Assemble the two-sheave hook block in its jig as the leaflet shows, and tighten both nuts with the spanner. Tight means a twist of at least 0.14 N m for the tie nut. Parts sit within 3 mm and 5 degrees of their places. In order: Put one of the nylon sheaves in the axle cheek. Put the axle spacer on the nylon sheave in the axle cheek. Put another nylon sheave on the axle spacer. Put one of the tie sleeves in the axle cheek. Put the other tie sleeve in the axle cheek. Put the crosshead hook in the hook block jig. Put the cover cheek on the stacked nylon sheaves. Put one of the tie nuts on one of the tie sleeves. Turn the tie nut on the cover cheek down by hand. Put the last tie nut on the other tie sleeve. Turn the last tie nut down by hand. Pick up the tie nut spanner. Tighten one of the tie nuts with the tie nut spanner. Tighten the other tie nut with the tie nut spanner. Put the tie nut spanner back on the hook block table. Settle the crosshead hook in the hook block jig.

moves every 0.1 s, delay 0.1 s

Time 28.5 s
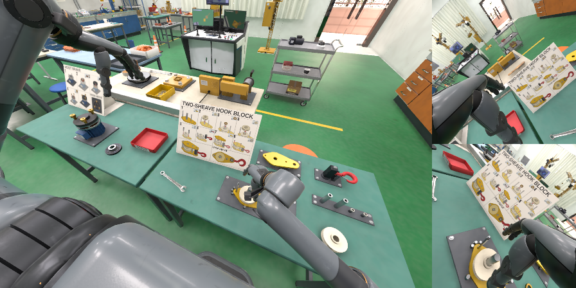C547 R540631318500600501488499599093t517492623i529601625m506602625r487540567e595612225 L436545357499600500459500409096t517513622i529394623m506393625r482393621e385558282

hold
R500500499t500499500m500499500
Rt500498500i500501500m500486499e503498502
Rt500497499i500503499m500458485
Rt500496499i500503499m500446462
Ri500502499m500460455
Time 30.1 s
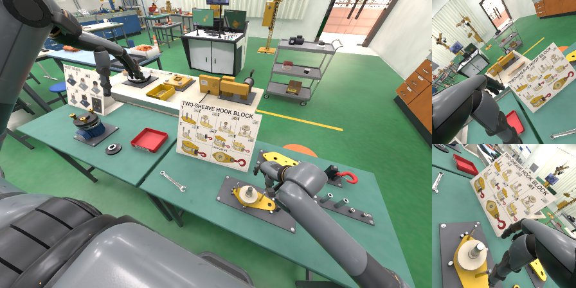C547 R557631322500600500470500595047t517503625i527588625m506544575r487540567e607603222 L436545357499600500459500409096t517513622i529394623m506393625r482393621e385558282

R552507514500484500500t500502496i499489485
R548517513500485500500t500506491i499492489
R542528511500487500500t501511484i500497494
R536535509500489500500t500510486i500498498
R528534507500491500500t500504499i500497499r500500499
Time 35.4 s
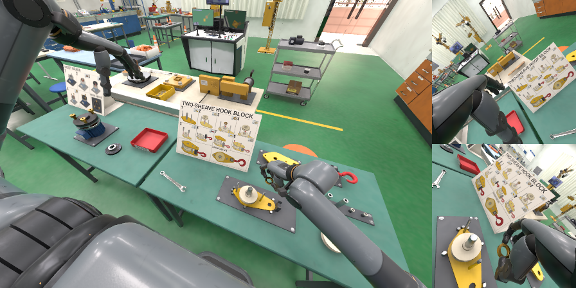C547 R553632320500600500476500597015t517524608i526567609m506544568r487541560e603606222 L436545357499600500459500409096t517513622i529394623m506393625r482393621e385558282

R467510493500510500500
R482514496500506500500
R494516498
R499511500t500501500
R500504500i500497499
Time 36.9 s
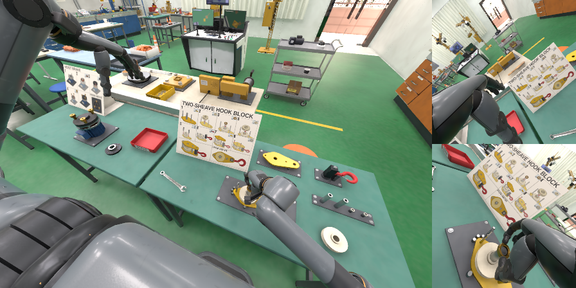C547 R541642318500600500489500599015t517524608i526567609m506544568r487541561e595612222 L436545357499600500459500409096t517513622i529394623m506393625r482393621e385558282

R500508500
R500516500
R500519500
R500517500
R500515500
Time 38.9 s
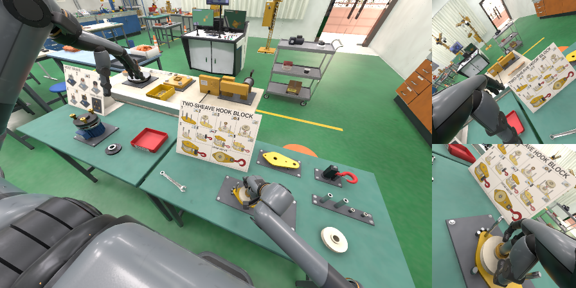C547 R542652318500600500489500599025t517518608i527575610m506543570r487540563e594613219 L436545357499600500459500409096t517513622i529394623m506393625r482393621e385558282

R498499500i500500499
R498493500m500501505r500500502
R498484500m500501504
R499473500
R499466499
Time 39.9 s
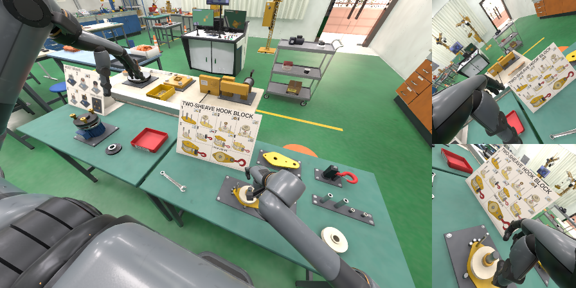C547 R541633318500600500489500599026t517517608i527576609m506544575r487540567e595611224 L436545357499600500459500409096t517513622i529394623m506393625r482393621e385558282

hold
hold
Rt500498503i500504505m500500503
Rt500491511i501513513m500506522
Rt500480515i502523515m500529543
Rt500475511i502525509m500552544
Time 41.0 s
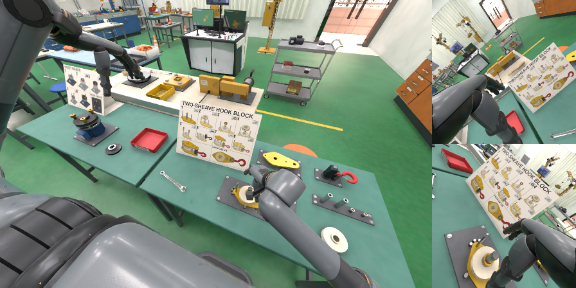C547 R541633318500600500489500599096t517488622i529606623m506606625r487540567e595611224 L436545357499600500459500409096t517513622i529394623m506393625r482393621e385558282

R507497496500497500500
R517493491500494500500
R528489485500489500500
R537487479500485500500
R543489475500483500500
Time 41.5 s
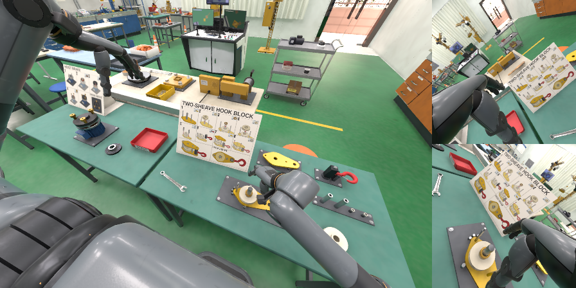C547 R550630313500600500477500597096t517487622i529606623m506607625r487540567e605605215 L436545357499600500459500409096t517513622i529394623m506393625r482393621e386558282

R545494473500482500500
R546498473500481500500
R546500474499481500500
R546500474499481500500
R547500474500481500500
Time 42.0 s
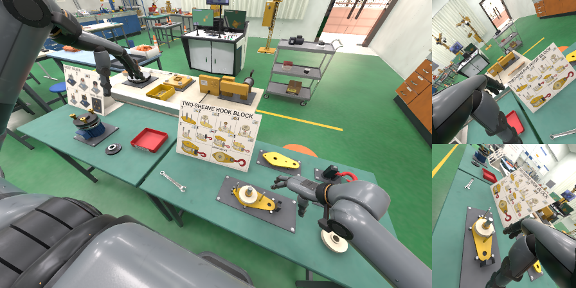C547 R574627299500600500445500584096t517487622i529606624m506607625r487540567e619582194 L436545357499600500459500409096t517513622i529394623m506393625r482393621e385558282

R548501474500481500500
R547501474499482500500
R547504474499482500500
R545510474499482500500
R542517476499483500500
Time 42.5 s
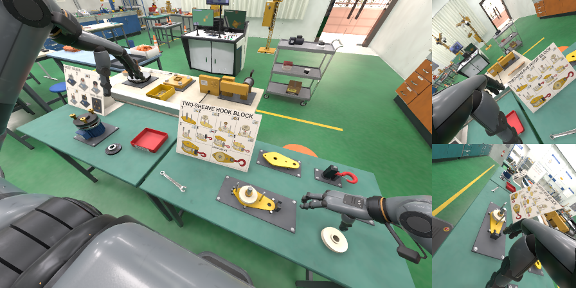C547 R598628285500600501420499560096t517487622i529606624m506607625r487540567e620568184 L436545357499600500459500409096t517513622i529394623m506393625r482393621e385558282

R539523479499485500500
R530523483499488500500
R521519488499491500500
R511511493
R504504497499498499500
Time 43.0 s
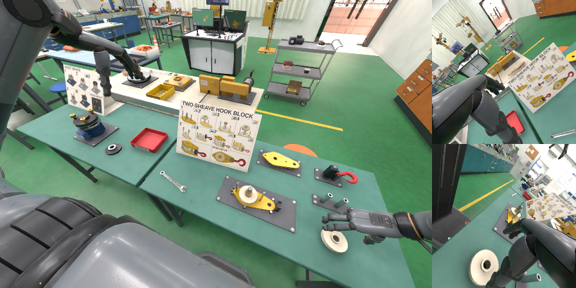C547 R614638276499600501409499541096t517487622i529606624m506607625r487540567e619572185 L436545357499600500459500409096t517513622i529394623m506393625r482393621e385558282

R501501499
hold
hold
hold
R502512498
R503525497
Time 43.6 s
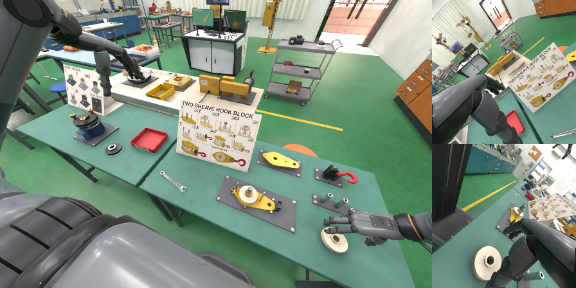C547 R615639275500600500408500540096t517487622i529606624m506607625r487540567e619573185 L436545357499600500459500409096t517513622i529394623m506393625r482393621e385558282

R503533497
R502534498
R501530499
R500522500
R500512500
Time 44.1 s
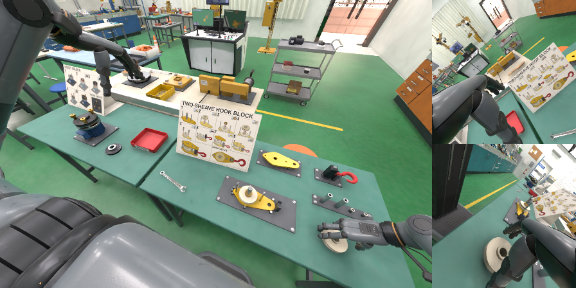C547 R616655274500600500408500540096t517487622i529606624m506607625r487540567e617581187 L436545357499600500459500409096t517513622i529394623m506393625r482393621e385558282

hold
hold
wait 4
Rt500509502i499494501m500497500
Rt500511502i499491501m500495500
Rm500495500
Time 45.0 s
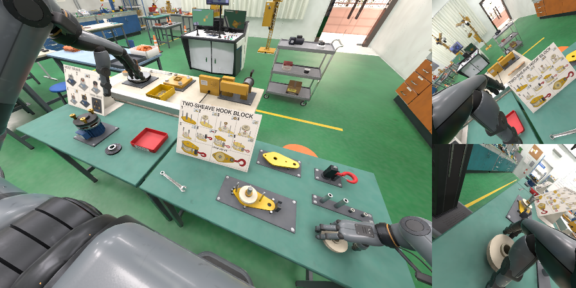C547 R616657274500600500408500540096t517491623i529602624m506606625r487540567e617581188 L436545357499600500459500409096t517513622i529394623m506393625r482393621e385558282

Rt500506500i499495500m500495500
Rt500504500i499495500m500495500
Rt500504500i499494500m500495500
Rt500505500i499494500m500495500
Rt500505500i499494500m500495500
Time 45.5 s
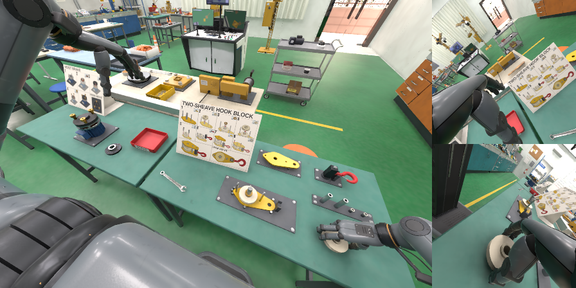C547 R616657274500600500408500540078t517501624i528592625m506598625r487540567e617581187 L436545357499600500459500409096t517513622i529394623m506393625r482393621e385558282

Rt499500500i500499500m500495500
Rm500495500
Rt500501500i500499500m500499500
Rt501519501i499491501m500494500r500500498
Rt502535497i499483500m500486499r500500497
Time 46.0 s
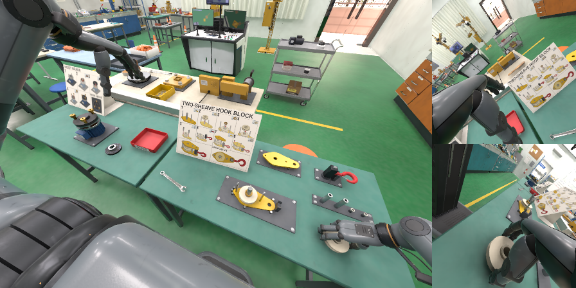C547 R616657274500600500408500540074t516501624i528591625m506593625r487540567e617581188 L436545357499600500459500409096t517513622i529394623m506393625r482393621e385558282

Rt503546492i498477499m500479497
Rr500500497
Rt504543492i498476498m500478497r500500497
R500498500t505543492r500500497
R500492500r500500497
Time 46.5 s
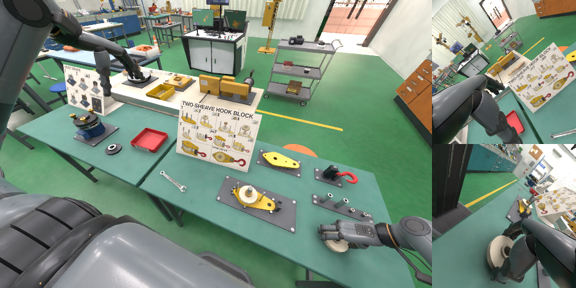C547 R616657274500600500408500540071t515504624i528590625m506593624r487540562e617581187 L436545357499600500459500409096t517513622i529394623m506393625r482393621e385558282

R500484500500501500500
R496474503500502500500r500501497
R491465507500504500500
R487458513500506500500
R482456517500508500500r500501498
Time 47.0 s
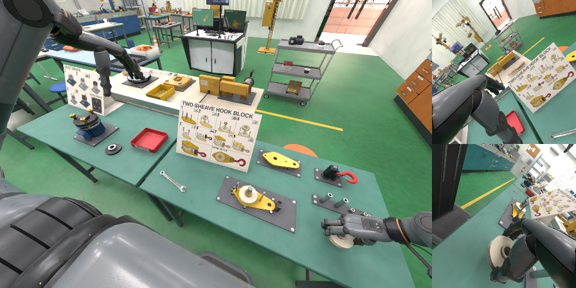C547 R613642277501600500411501545071t516504624i528590625m506593624r487541558e619575185 L436545357499600500459500409096t517513622i529394623m506393625r482393621e385558282

R477458520500509501500
R473462523500510501500e506488506
R468470526500513500500
R463480528500517500500
R459490529500518501500
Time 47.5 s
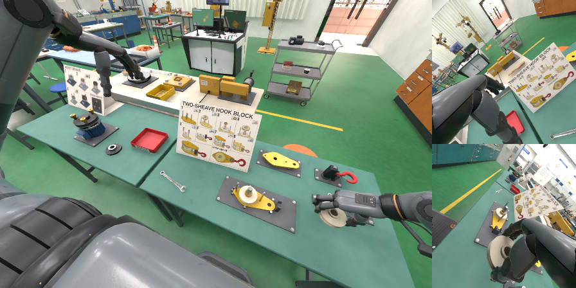C547 R597625290501600499423501564071t516504624i528590625m506593624r487542557e622570189 L436545357499600500459500409096t517513622i529394623m506393625r482393621e385558282

R457496530501518501500
R456499530501518500500t506543492r500501500
R455499530501518500500
R455499531501518500500
R455500530501518500500
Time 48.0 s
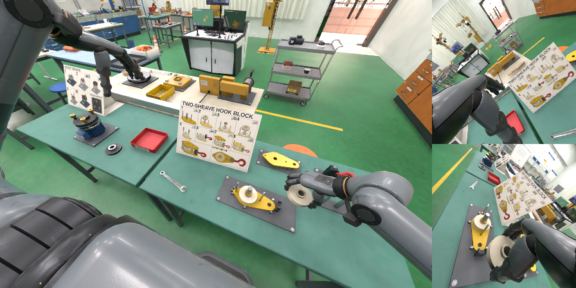C547 R574624306500600499448501586071t517504624i528590625m506593625r486543556e621583204 L436545357499600501459500409096t517513622i529394623m506393625r482393621e385558282

R454500529501518500500e478542541
R453502526501518500500
R451506517501518500500
R451509507501517500500
R456512500501514500500
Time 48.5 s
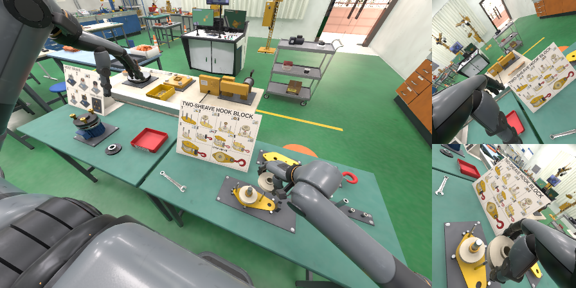C547 R549626317500600499479500598071t517504624i528590625m506593625r486543556e607602224 L436545357499600500459500409096t517513622i529394623m506393625r482393621e385558281

R466514497501510500500
R480516497500505500500
R492517499500502500500
R499511500
hold
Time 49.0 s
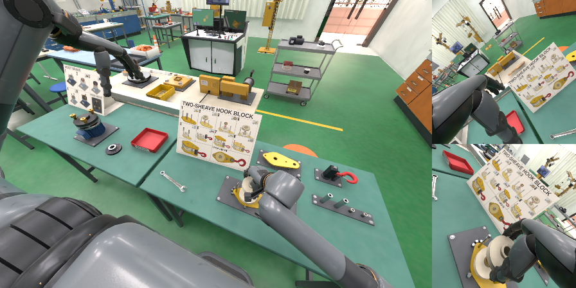C547 R540634317500600500489500599071t517504624i528590625m506593625r486543556e600608226 L436545357499600500459500409096t517513622i529394623m506393625r482393621e385558282

R500500499
hold
R500500500
R499504502
R499508502
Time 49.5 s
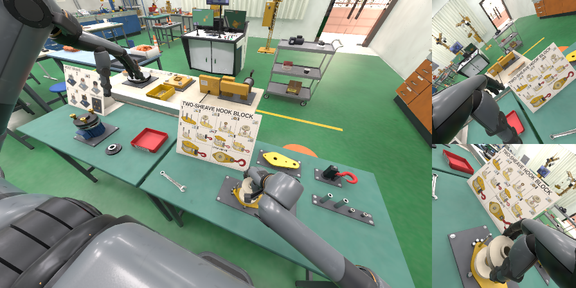C547 R540634317500600500489500599071t517504624i528590625m506593625r486543556e599608226 L436545357499600500459500409096t517513622i529394623m506393625r482393621e385558282

R499509501
R499508500
R500504500
R500501500
hold
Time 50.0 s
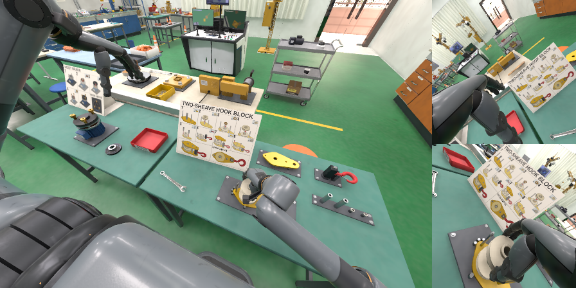C547 R539638317500600500489500599071t517504624i528590625m506593625r486543556e599609225 L436545357499600500459500409096t517513622i529394623m506393625r482393621e385558282

hold
R500507500
R500514500
R500516500
R500512500
R500509500
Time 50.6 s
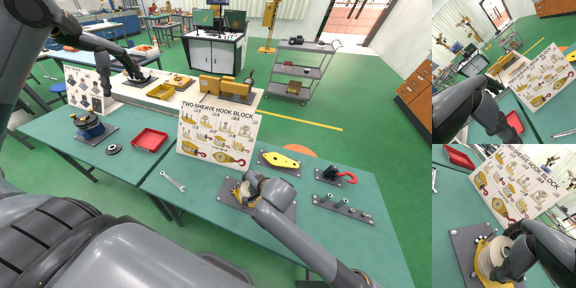C547 R539643317500600500489500599071t517504624i528590625m506592625r486543556e598610224 L436545357499600500459500409096t517513622i529394623m506393625r482393621e385558282

R500507500
R500504500
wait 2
R500502500t502533496i499482500m500484499
Rt501511500i500494500m500494500
Rt500499500i500501500m500501500
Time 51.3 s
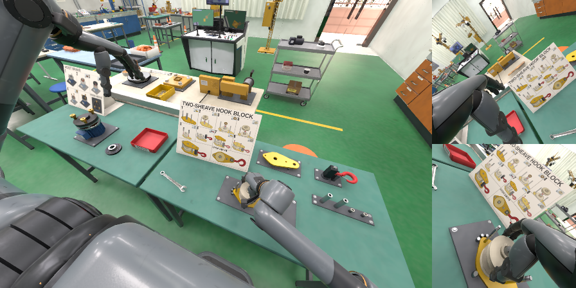C547 R539645318500600500489500599071t517504624i528590625m506593625r486543556e598610223 L436545357499600500459500409096t517513622i529394623m506393625r482393621e385558282

Ri500501500m500501500
Rt500499500i500502500m500502500
R500501499t500499500i500502500m500502500
Rt500494500i501506500m500506500r500499502
Rt500489499i501507501m500510500r500499505
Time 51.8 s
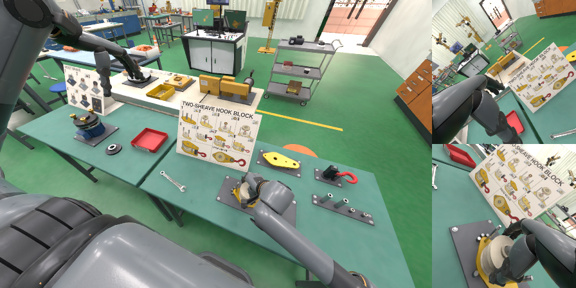C547 R539646317500600500489500599079t517500624i528594625m506596625r486543557e598610223 L436545357499600500459500409096t517513622i529394623m506393625r482393621e385558282

Rt500492500m500508500r500497506
Ri500504500m500503500r500498506
R500498500m500498500r500499505
R500493500m500498500r500500504
R500487500
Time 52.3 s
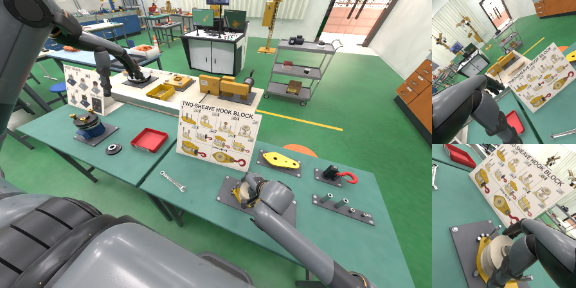C547 R539645317500600500489500599094t517492623i529602625m506602625r487540565e598610223 L436545357499600500459500409096t517513622i529394623m506393625r482393621e385558282

R501479500e505495508
R501474500
R500472500
R500474500
R500483500
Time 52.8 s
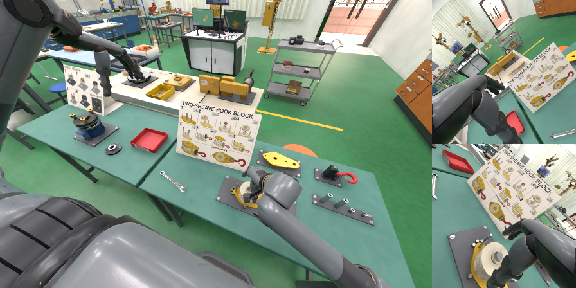C547 R539631318500600500489499599094t517492623i529602625m506602625r487540566e600608227 L436545357499600500459500409096t517513622i529394623m506393625r482393621e385558282

hold
hold
hold
R511501499500501500500t500507500i500495500m500495500
R523501499500502500500t500513500i499490500m500489500
R535502498500504500500t500513500i499490499m500488500
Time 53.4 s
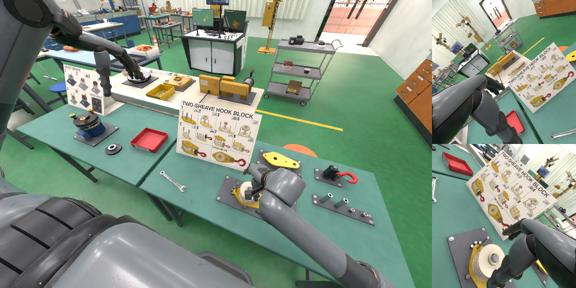C547 R543630317500600500490500599087t517495624i528598626m506600625r487540566e602606225 L436545357499600500459500409096t517513622i529394623m506393625r482393621e386558282

R543503498500505500500t500511500i499491499m500488500
R548503497500505500500t500512500i499490500m500488500
R550503497500505500500t500514500i499488500m500488500
R550503498500506500500t500512500i499488500m500488500
R550504498500506499500t500509500i499489500m500490500e515483479
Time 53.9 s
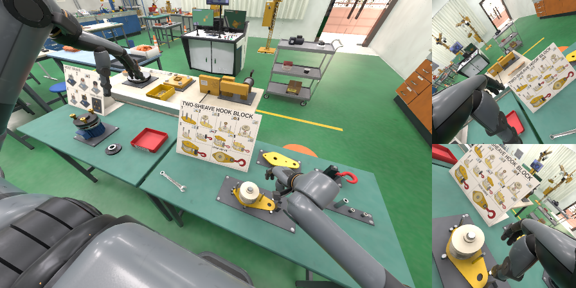C547 R566632316500600500498500600049t517515624i527581625m506580625r487540566e610600212 L436545357499600500459500409096t517513622i529394623m506393625r482393621e385558282

R550504497499506499500t501507499i500496500m500495499r500500499
R550503497499505500500t500498500i500499500m500498500r500500501
R550503498500505500500t500498500i500499500m500499500
R550504498500506500500t501512497i499491498m500492498r500500499
R550503497500506500500t500501500i500498500m500499500r500501500
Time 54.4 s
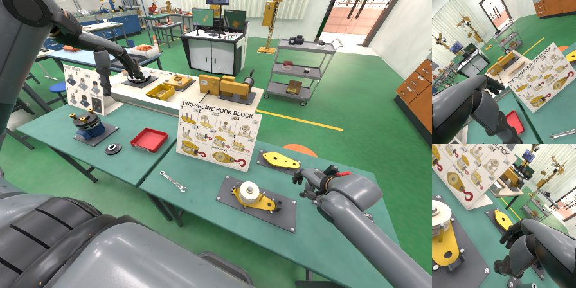C547 R593633314500600500509500600037t517520623i526574625m506573625r487540567e616591202 L436545357499600500459500409096t517513622i529394623m506393625r482393621e385558282

R549503497500505499500t500509498i500496499m500496499r500500499
R547503498500505499500t499495501i500503501m500503501r500500501
R544503498500505500500
R534502498500504500500
R523501499500503499500
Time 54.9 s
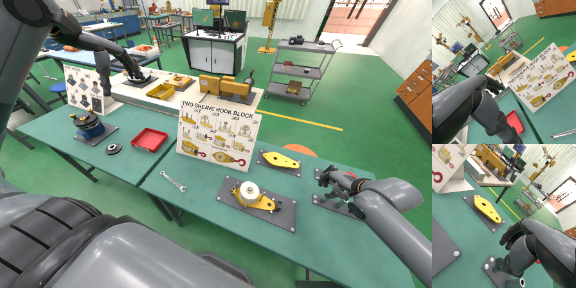C547 R618635312500600500518500598031t517524623i526571625m506571624r487540567e618586198 L436545357499600500459500409096t517513622i529394623m506393625r482393621e385558282

R511501500
hold
R500500500500500500500
hold
hold
R500508498
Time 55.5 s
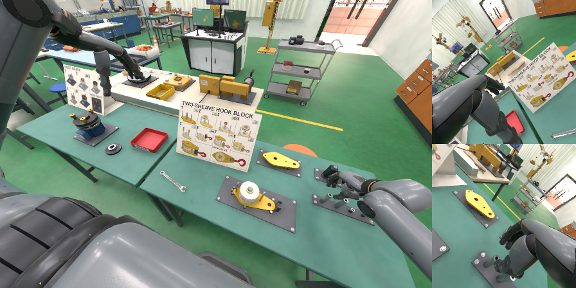C547 R622635312500600500520500598032t516523623i526572625m506571624r487540567e618585198 L436545357499600500459500409096t517513622i529394623m506393625r482393621e385558282

R500516498
R500519498
R500517499
R501515499
R500513500
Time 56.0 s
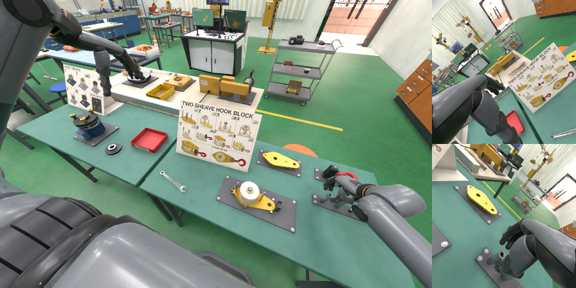C547 R622643312500600500520500598033t516522623i526572625m506571624r487540567e616589198 L436545357499600500459500409096t517513622i529394623m506393625r482393621e385558282

R500508500
hold
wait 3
Rt500504500i500495500m500496500
hold
Ri499495500m500496500
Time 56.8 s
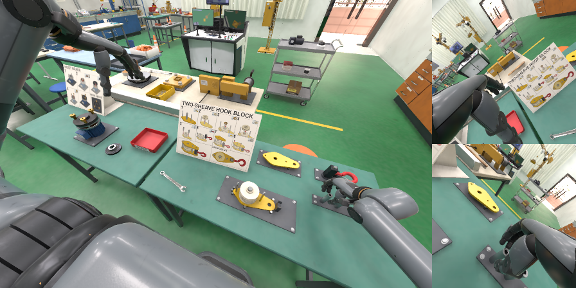C547 R622645311500600500520500598029t517524623i526570625m506570624r487540567e616589198 L436545357499600500459500409096t517513622i529394623m506393625r482393621e385558282

Rt500503500i499495500m500496500
Rt500503500i499495500m500496500
Ri499494500m500496501
Rt500503500i499494499m500495500
Rt500503501i499494500m500495500
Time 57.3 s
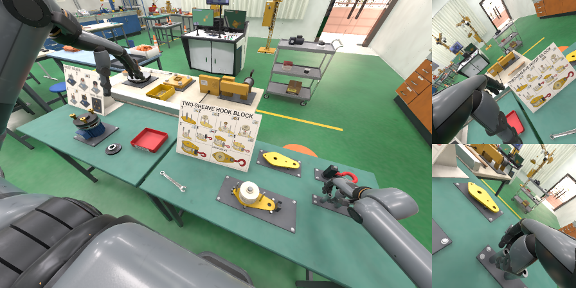C547 R622645311500600500520500598018t517528623i525562625m506564625r487540567e616589198 L436545357499600500459500409096t517513622i529394623m506393625r482393621e385558282

Rt500503501i500495500m500494500
Rt500504500i500496500m500495500
Rt500500499i500496500m500500499
Rt501508498i500497499m500497498r500500499
Rt501514496i500495498m500495497r500500497
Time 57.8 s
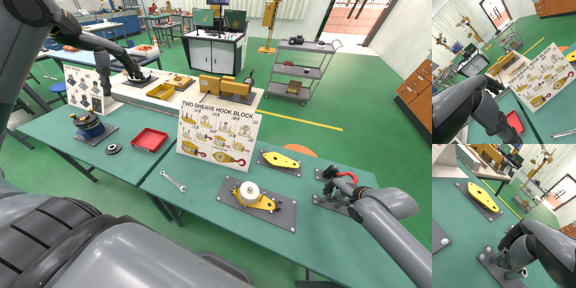C547 R622645312500600500520500598012t517529624i524556625m506559625r487540567e616589198 L436545357499600500459500409096t517513622i529394623m506393625r482393621e385558282

hold
Ri500495498m500494498r500500497
Rr500500497
R500496500t501511497r500500497
R500489500r500500497
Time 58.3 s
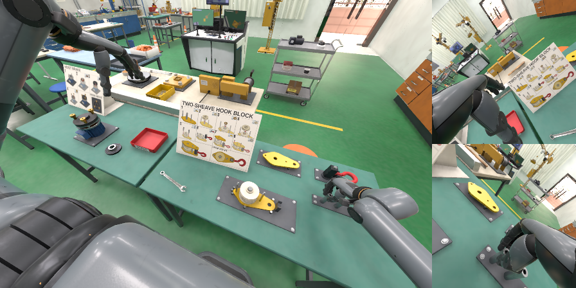C547 R622645311500600500520500598009t517532623i524556625m506559625r487540562e616589198 L436545357499600500459500409096t517513622i529394623m506393625r482393621e385558282

R499479500
R497468500r500500497
R490460502t501512497m500493497
R481457505t501514496i500494498r500501498
R472459507t502515495i499493497m500492496r500501498e507490511
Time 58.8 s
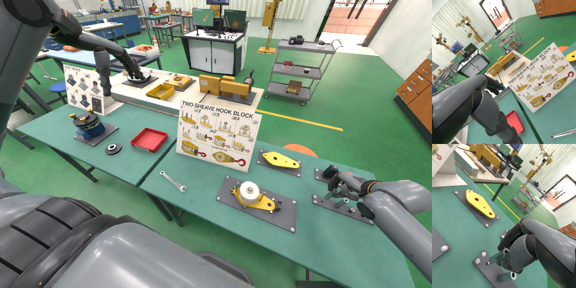C547 R619630312500600500520500598009t517532624i524556625m506559625r487540558e619584199 L436545357499600500459500409096t517513622i529394623m506393625r482393621e385558282

R465463508t502516495m500491496
R459471508r500501499
R454480508r500502499
R451489509
R449496509
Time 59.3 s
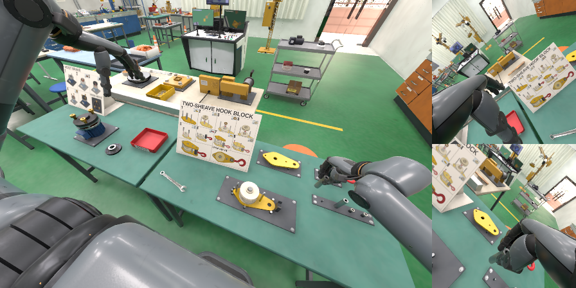C547 R599615317500600500520500598008t517532623i524555624m506559625r486543556e620586209 L436545357499600500459500409096t517513622i529394623m506393625r482393621e385558282

R448499508
R448499507
R448499508
R449499508
R449499508
